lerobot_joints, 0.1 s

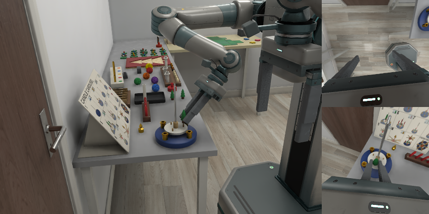R joints 92 4 -115 132 -141 97 -52, 501 44 81, 68 8 -73, 11 -99 -1, 21. L joints 106 80 -84 125 105 -106 48, 414 441 260, 0 0 -100, 0 -100 0, 128. Torso joints 581. Base. Camera 766 892 541, -18 -89 -42, -97 22 -4
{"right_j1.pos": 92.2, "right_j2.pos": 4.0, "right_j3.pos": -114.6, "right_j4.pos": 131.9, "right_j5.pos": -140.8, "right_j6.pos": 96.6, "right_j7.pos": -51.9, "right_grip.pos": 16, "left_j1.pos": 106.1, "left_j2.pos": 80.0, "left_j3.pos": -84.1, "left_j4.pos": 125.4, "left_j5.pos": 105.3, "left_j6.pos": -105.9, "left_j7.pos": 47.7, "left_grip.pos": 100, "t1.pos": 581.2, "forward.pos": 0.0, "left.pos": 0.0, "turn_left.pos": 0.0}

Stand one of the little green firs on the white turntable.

{"right_j1.pos": 92.3, "right_j2.pos": 3.8, "right_j3.pos": -114.6, "right_j4.pos": 131.6, "right_j5.pos": -140.2, "right_j6.pos": 96.5, "right_j7.pos": -52.3, "right_grip.pos": 0, "left_j1.pos": 106.1, "left_j2.pos": 80.0, "left_j3.pos": -84.1, "left_j4.pos": 125.4, "left_j5.pos": 105.2, "left_j6.pos": -105.9, "left_j7.pos": 47.7, "left_grip.pos": 100, "t1.pos": 581.3, "forward.pos": 0.2, "left.pos": 0.1, "turn_left.pos": 0.0}
